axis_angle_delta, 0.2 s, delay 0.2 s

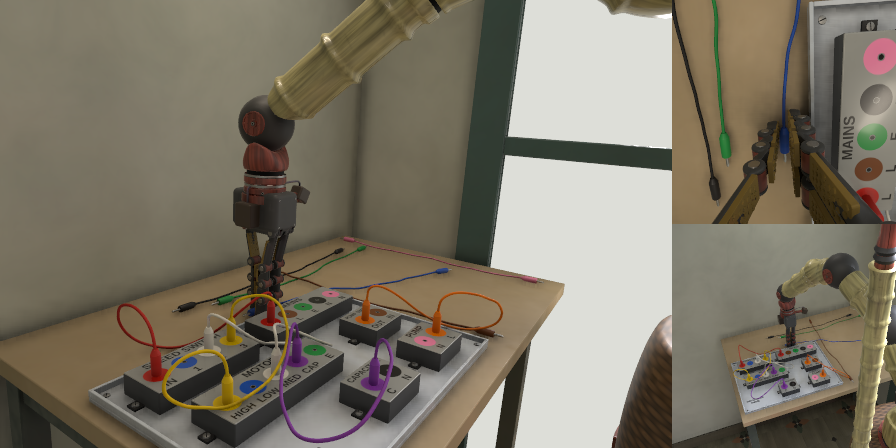R 675 262 19, 0 0 -100, -99 -12 0, 9. Camera 107 737 316, 65 -73 -22, -74 -67 6

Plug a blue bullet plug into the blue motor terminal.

position: -0.7 0.6 6.4; rotation: -1.00 0.02 0.01 2.5; gripper: 0.0
